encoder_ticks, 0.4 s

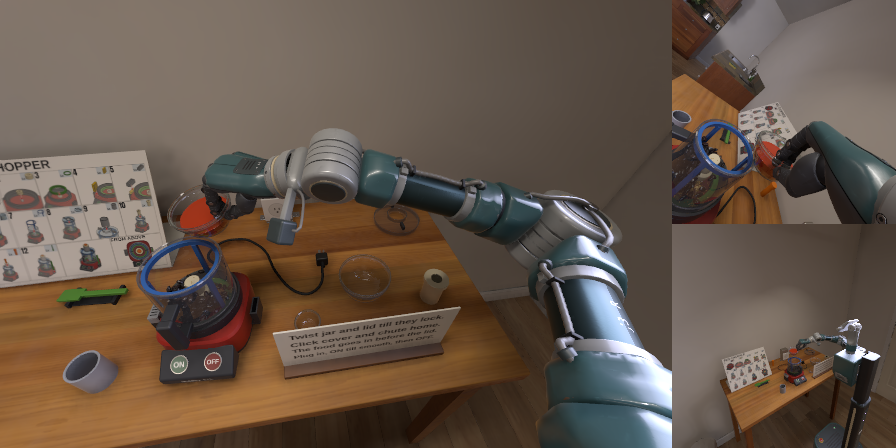R joints 84 36 -71 116 67 -40 15, 503 121 279, 34 43 -84, 26 81 52, 0, tips 17 37 123, 24 50 126, 6 51 124, -10 43 55, -22 42 51. Torso joints 688. Base. Camera 137 -15 556, 74 -11 -67, -15 -99 0
3003,2459,1236,3370,2815,1593,2224,0,17,37,123,24,50,126,6,51,124,-10,43,55,-22,42,51,688,0,0,2048

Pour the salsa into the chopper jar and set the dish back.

3039,2436,1218,3406,2714,1529,2223,1,25,81,94,16,25,111,3,26,105,-10,43,56,-21,41,51,688,0,0,2048
